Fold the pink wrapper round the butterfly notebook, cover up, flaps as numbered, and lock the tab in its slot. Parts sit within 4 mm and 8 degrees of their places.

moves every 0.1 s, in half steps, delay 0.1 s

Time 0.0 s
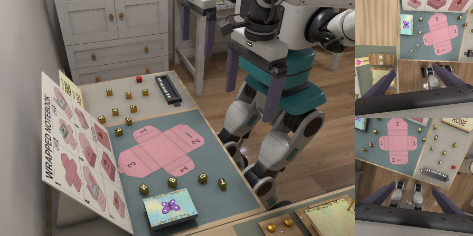C538 R516612490500600500451500587128e492557560 L543607403500600500451500587128e618545407

hold
B505500500
B518500500
B533500499
B545500498
B549500498
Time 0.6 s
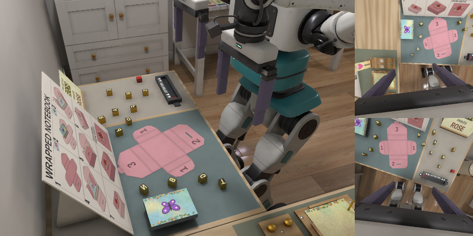C538 R505612484500600500451500587128e481557554 L532607397500600500451500587128e607545400

B544500499
B533500500
B517500500
hold
hold
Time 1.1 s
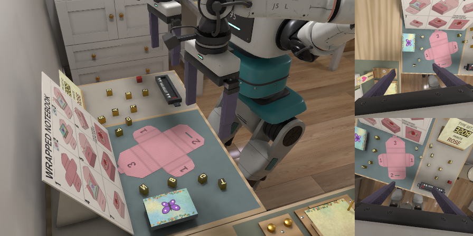C538 R492612477500600500451500587128e468557547 L518607390500600500451500587128e593545393

hold
hold
hold
hold
hold
hold
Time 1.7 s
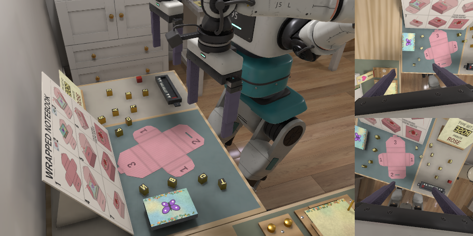C538 R492612477500600500451500587128e468557547 L519607390500600500451500587128e594545393

L505500496500498500500
L511500491502496499500
L520498487503492500500
L527498482503488500500e527502499
L536500478504486499500e531500501
L542502476507484500500e537504499
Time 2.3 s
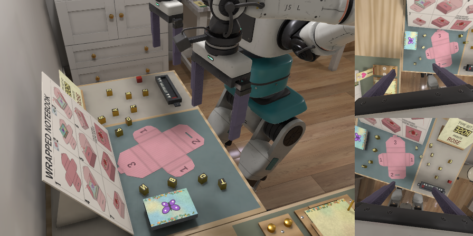C538 R492612477500600500451500587128e468557547 L524606387500600502445498583128e599546393

L547504476507482500500e543510497
L553508477510480500500e546514497
L557512479513478500500e550520497
L559516482514478499500e552524495
L561520488517478499500e552530495
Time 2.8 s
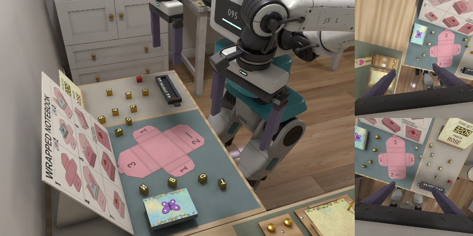C538 R492612477500600500451500587128e468557547 L538609380498599512430490571128e613551392

L559526495523478500500e552538495
L555534503526478501500e549544495
L551540514527482499500e546550495
L544542524530484500500e541558494
L534546534533486500500e535564493
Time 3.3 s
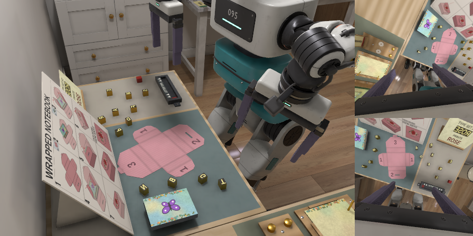C538 R492612477500600500451500587128e468557547 L554619382491592537417473549128e627565390

L524548545536492500500e525570491
L513546553538498501500e514572489
L503544560537502499500e504572489
L490542556531504501500e495574486
L475542539523506507500
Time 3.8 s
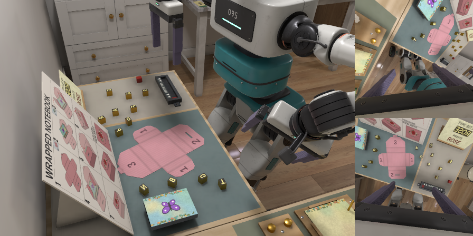C538 R492612477500600500451500587128e468557547 L556631397489575566417457535128e630585387

Re500500500 L458544517514508512500e471566485
L445548497504508515500e459558483
L433548486493508518500e452546484
L431548482489508516500e449538486
L429544484487510515500e443526485
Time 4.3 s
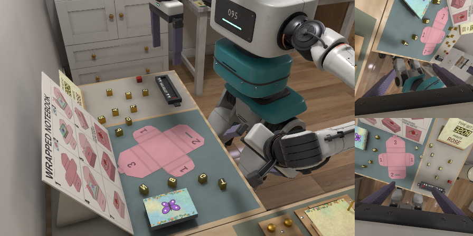C538 R492612477500600500451500587128e468557547 L543643397485571569426446539128e619600383

L425538484484512515500e442514487
L425532484480514513500e437506487
L426526486479516511500e433496488
L428520482476518511500e433492491
L430512478472518509500e438482495
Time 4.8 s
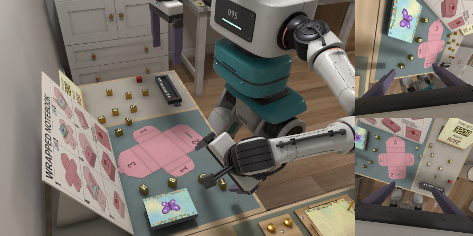C538 R492612477500600500451500587128e468557547 L522652393486580559439446558128e600601380

L433506476470516508500e442472497
L438500472469516506500e440464498
L444494470471516505500e446464501
L452488471471516502500e452460504
Re500500500 L461486472473516501500e455458507
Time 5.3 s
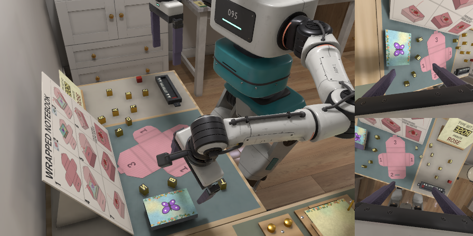C538 R492612477500600500451500587128e468557547 L505652385489592537454462580128e584592380

L468486474473514498500e459456509
L476484478476512495500e467458510
L483484478479510496500e470460510
L487484477482508496500e477466510
L490482477482506496500e482472509
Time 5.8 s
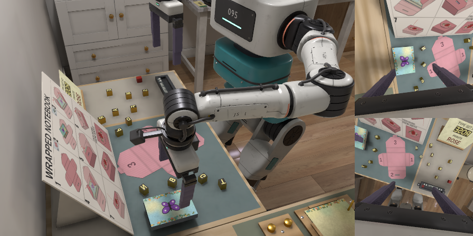C538 R492612477500600500451500587128e468557547 L498648378496599516464483592128e574581382

L491480479482506496500e483466511
L494482479485504497500e485472509
L495484481489502499500e488478507
L496488485492502499500e492484506
L498490491493502498500e494490505
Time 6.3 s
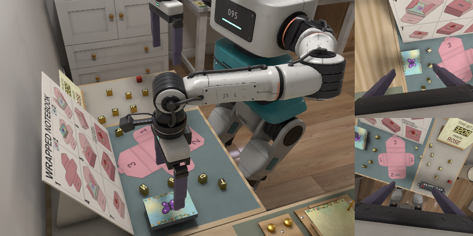C538 R492612477500600500451500587128e468557547 L496643373499600502467497595128e571574385

L501494494e494496502
Le498496501
hold
hold
hold
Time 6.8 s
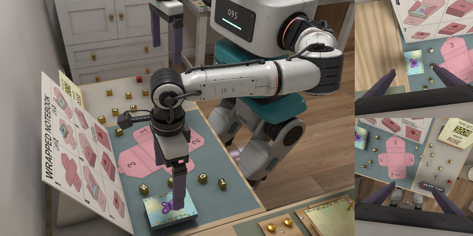C538 R492612477500600500451500587128e468557547 L496642372500600500468500595128e570573385

hold
R478524491486496491460 L500530500500500500484
R455548481472492484460 L500560500
R437564477472492484460 L497566500
R431568475477490487500 L500558500
R430570478487490493500 L502546499
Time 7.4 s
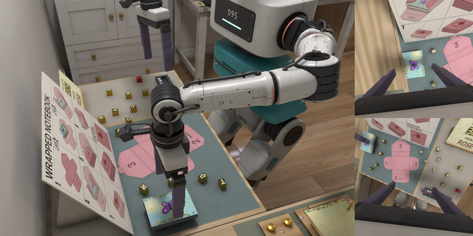C538 R482623473511598483448520583123e461573558 L496654372500600500468500595122e569579384

R431568482496490498460 L500534500
R439558486500492503460 L500518500
R450546488500494503460
R463534491500496503460e500510493
R475524494501496502469
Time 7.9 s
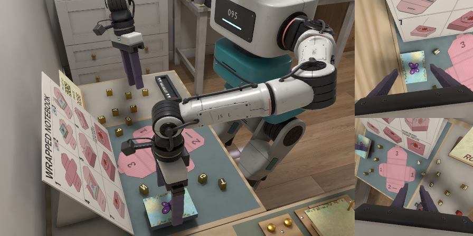C538 R465640469515597481441524577011e460581556 L496660372500600500468500595112e569581384

R488510497
hold
hold
hold
R500500500
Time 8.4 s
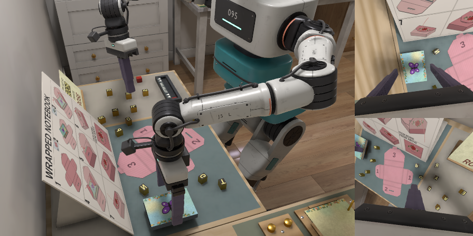C538 R463641468515597481440524577000e460582555 L496660372500600500468500595112e569581384

hold
L500508500
L500524500e496504501
L501532502e496504501
L503528500
L501520502
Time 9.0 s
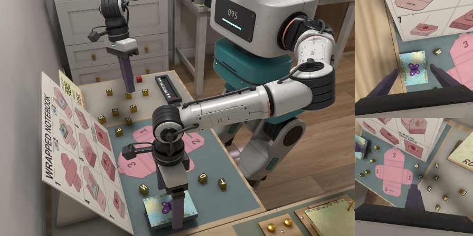C538 R463641468515597481440524577000e460582555 L496665372500600500468500595112e569582384

hold
L500502500
hold
hold
L500500500500500500467
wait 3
